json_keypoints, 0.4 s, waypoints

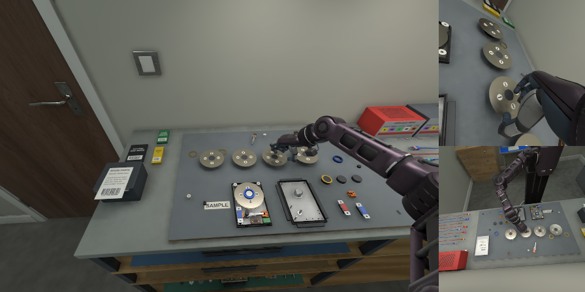R 583 -259 886, 0 0 -100, 70 71 0, 26, tips 13 12 91, 13 66 91, 5 37 62, -8 33 55, -18 33 50. Base. Camera 135 -7 1368, 73 -3 -68, -5 -100 0
{"arm": {"points": [582.7, -258.6, 1006.4, 566.7, -275.5, 886.4, 599.1, -242.5, 886.3], "thumb": [13.3, 12.4, 90.5], "index": [13.2, 65.6, 91.4], "middle": [5.3, 36.8, 62.3], "ring": [-8.1, 33.4, 55.3], "little": [-17.8, 32.7, 49.8]}, "base": [0.0, 0.0, 0.000]}

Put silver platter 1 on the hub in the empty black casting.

{"arm": {"points": [582.4, -259.4, 986.6, 565.9, -276.1, 866.7, 598.5, -243.1, 866.6], "thumb": [13.1, 13.0, 90.4], "index": [13.2, 66.5, 91.2], "middle": [5.3, 36.8, 62.4], "ring": [-8.2, 33.4, 55.4], "little": [-17.6, 32.7, 50.2]}}
